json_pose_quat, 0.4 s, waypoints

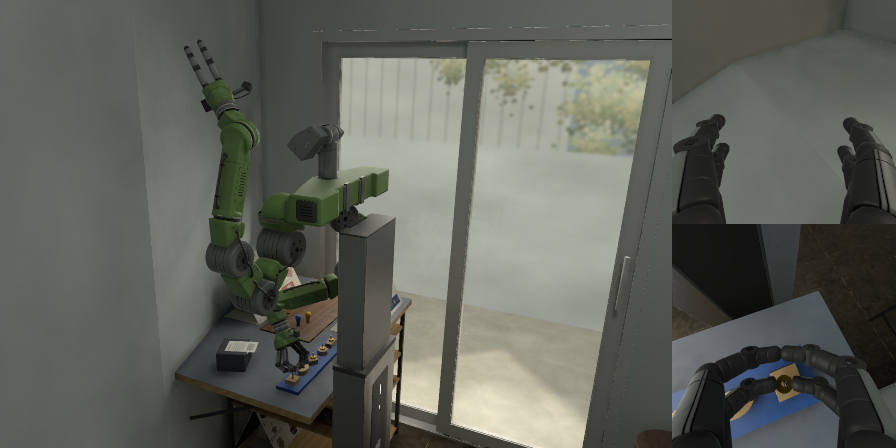R 124 34 75, -52 19 -83, 34 94 0, 0, tips 18 -9 130, 18 4 130, -18 15 131, -18 -15 130. L 262 287 1102, 66 -31 68, 26 -76 -60, 126, tips 18 74 147, 18 -74 147, -18 -74 147, -18 74 147. Base. Camera -709 1454 1099, 42 -86 -28, -90 -44 2
{"right": {"position": [0.124, 0.034, 0.075], "rotation": [0.285, -0.164, -0.943, -0.050], "gripper": 0.000, "thumb": [0.018, -0.009, 0.130], "index": [0.018, 0.004, 0.130], "middle": [-0.018, 0.015, 0.131], "ring": [-0.018, -0.015, 0.130]}, "left": {"position": [0.262, 0.287, 1.102], "rotation": [0.235, -0.306, 0.257, -0.886], "gripper": 0.126, "thumb": [0.018, 0.074, 0.147], "index": [0.018, -0.074, 0.147], "middle": [-0.018, -0.074, 0.147], "ring": [-0.018, 0.074, 0.147]}, "base": [0.000, 0.000, 0.000]}

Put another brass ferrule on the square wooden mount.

{"right": {"position": [0.126, 0.036, 0.073], "rotation": [0.286, -0.164, -0.943, -0.050], "thumb": [0.018, -0.007, 0.129], "index": [0.018, 0.001, 0.129], "middle": [-0.018, 0.012, 0.129], "ring": [-0.018, -0.012, 0.129]}, "left": {"rotation": [0.235, -0.307, 0.257, -0.886]}}
